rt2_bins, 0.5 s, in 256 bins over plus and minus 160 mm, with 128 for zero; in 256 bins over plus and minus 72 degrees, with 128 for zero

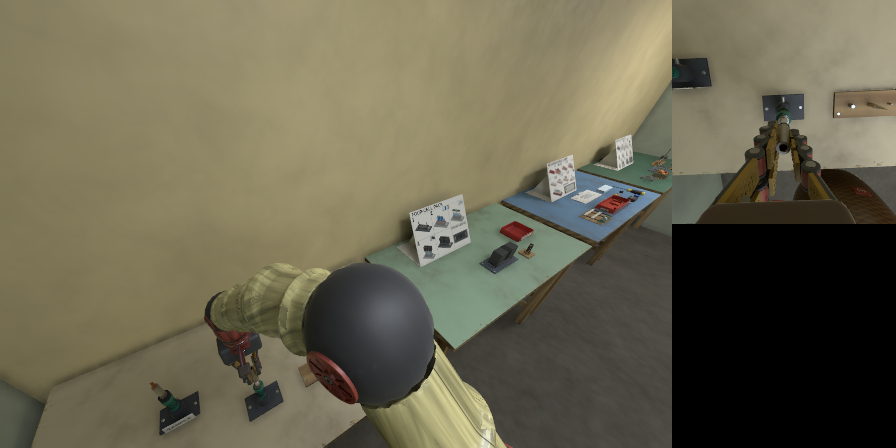R 420 332 206, -1 -1 -100, 29 -96 0, 14. Base. Camera 61 176 933, 80 -18 -57, -22 -98 0

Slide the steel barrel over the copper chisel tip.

0 128 128 106 128 128 128 255 128 128 128
